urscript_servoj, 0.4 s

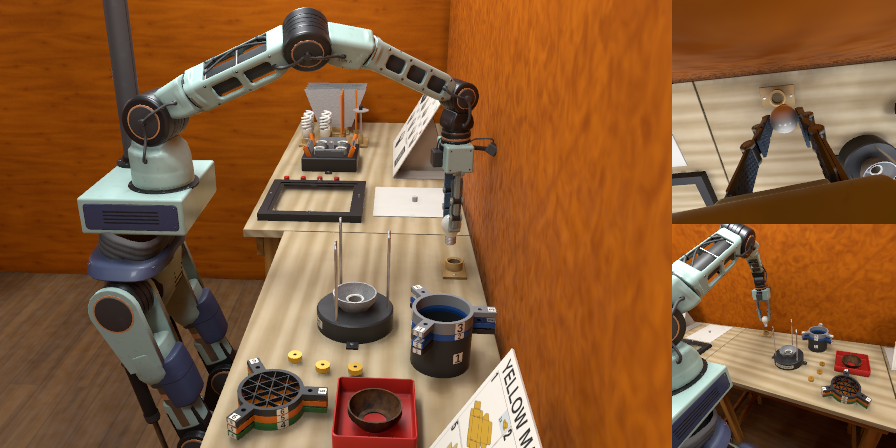R joints 10 59 34 66 -33 63 16, 659 84 142, 1 0 -100, 15 -99 0, 42. Torso joints 417. Base. Camera 505 -1315 718, -7 92 -39, 100 7 -1
servoj([0.1706, 1.0352, 0.5902, 1.1512, -0.5678, 1.1011, 0.2793])
rq_move(177)
set_torso([0.417])
set_base([0.000, 0.000, 0.0000])

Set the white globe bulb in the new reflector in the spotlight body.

servoj([0.4166, 0.8707, 0.7827, 1.3845, -0.6321, 1.1460, -0.3625])
rq_move(184)
set_torso([0.419])
